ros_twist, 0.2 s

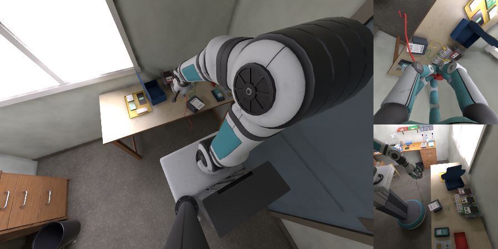R 492 -53 1258, 47 -14 -87, 84 -26 49, 16, tips 0 -11 144, 11 -3 144, 14 11 146, -15 13 146, -10 -3 144. Base. Camera -2 159 1826, 42 -21 -89, -44 -90 0

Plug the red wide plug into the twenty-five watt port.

twist: {linear: {x: 0.000, y: 0.000, z: 0.000}, angular: {x: 0.00, y: 0.00, z: 0.00}}
gripper: {position: 0.001}
thumb: {thumb_x: 0.000, thumb_y: 0.000, thumb_z: 0.000}
index: {index_x: 0.000, index_y: 0.000, index_z: 0.000}
middle: {middle_x: 0.000, middle_y: 0.000, middle_z: 0.000}
ring: {ring_x: 0.000, ring_y: 0.000, ring_z: 0.000}
little: {little_x: 0.000, little_y: 0.000, little_z: 0.000}
cmd_vel: {linear: {x: 0.000, y: 0.000}, angular: {z: 0.00}}
